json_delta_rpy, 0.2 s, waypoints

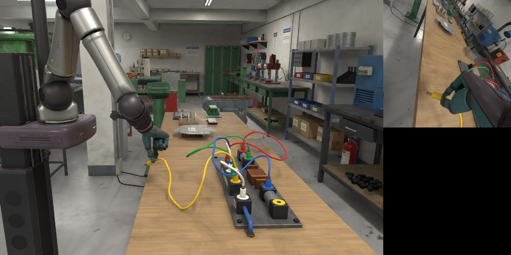R 426 -52 103, 7 -1 -100, 44 90 3, 0, tips 15 35 125, 16 54 126, 6 45 63, -10 43 56, -22 41 51. Base. Camera 604 -1061 450, -4 97 -22, 100 5 1

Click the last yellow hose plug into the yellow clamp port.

{"arm": {"position": {"x": 5.4, "y": -68.2, "z": 5.6}, "rotation": {"roll": -3.0, "pitch": -5.3, "yaw": 3.6}, "thumb": {"thumb_x": 0.1, "thumb_y": 7.4, "thumb_z": -2.1}, "index": {"index_x": 0.9, "index_y": -7.9, "index_z": -2.2}, "middle": {"middle_x": 0.0, "middle_y": -1.0, "middle_z": 3.0}, "ring": {"ring_x": 0.0, "ring_y": -1.0, "ring_z": 1.8}, "little": {"little_x": 0.0, "little_y": -1.0, "little_z": 2.0}}}
